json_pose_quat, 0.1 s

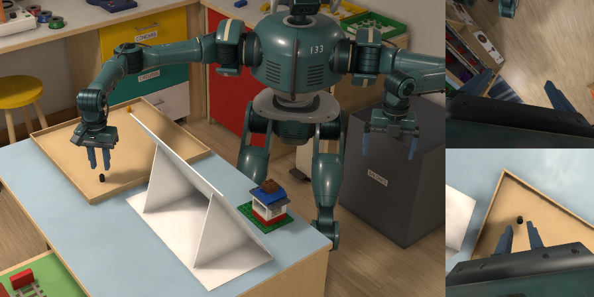R 495 -509 63, 0 0 -100, -1 -100 0, 29. L 393 282 131, 0 0 -100, 0 100 0, 110. Base. Camera 1854 100 1079, -82 -15 -55, -18 98 0
{"right": {"position": [0.495, -0.509, 0.063], "rotation": [0.002, -1.000, 0.004, 0.001], "gripper": 0.029}, "left": {"position": [0.393, 0.282, 0.131], "rotation": [0.000, -0.001, 1.000, 0.000], "gripper": 0.110}, "base": [0.000, 0.000, 0.000]}

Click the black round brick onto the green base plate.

{"right": {"position": [0.495, -0.509, 0.040], "rotation": [0.002, -1.000, 0.000, 0.000]}}
